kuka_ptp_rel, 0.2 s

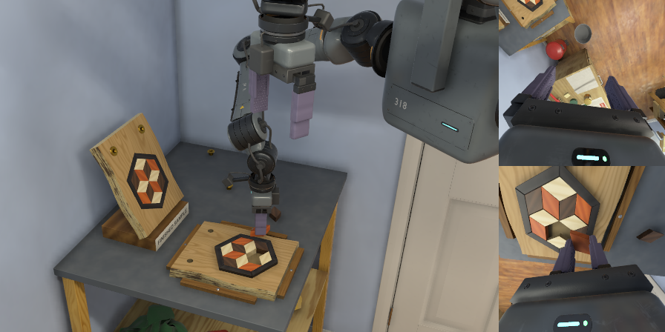R joints 45 67 -81 122 -70 -31 -9, 289 -304 941, 0 0 -100, -54 -84 0, 30. L joints 146 -5 -139 64 -79 71 139, 530 72 1472, 0 0 -100, 0 100 0, 94. Torso joints 745. Base. Camera 1003 701 1839, -48 -72 -50, -84 55 2

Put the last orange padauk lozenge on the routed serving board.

R: PTP_REL {A1 0.57, A2 -5.44, A3 0.80, A4 -0.93, A5 -4.54, A6 -1.40, A7 16.86}
R: GRIP(18.7)
